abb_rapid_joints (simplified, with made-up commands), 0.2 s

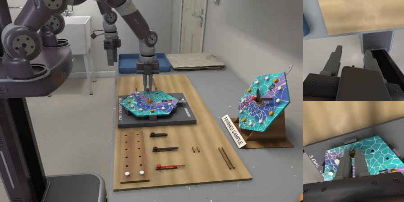R joints -25 41 26 75 1 38 120, 474 10 81, 0 1 -100, 100 -9 0, 12. L joints 14 5 36 121 -1 18 -30, 314 252 130, 0 0 -100, -29 -96 0, 51. Torso joints 722. Base. Camera 379 -992 530, 10 88 -46, 99 -11 0
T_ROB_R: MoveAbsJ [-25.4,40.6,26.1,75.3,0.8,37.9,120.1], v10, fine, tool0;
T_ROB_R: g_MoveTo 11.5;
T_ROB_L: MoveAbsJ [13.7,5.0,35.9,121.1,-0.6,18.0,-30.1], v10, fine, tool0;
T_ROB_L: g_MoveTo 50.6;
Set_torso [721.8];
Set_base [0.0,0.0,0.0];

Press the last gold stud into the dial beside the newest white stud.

T_ROB_R: MoveAbsJ [-25.3,40.4,26.1,75.4,0.8,37.8,120.0], v10, fine, tool0;
T_ROB_R: g_MoveTo 0.0;
Set_base [0.2,-0.2,0.0];
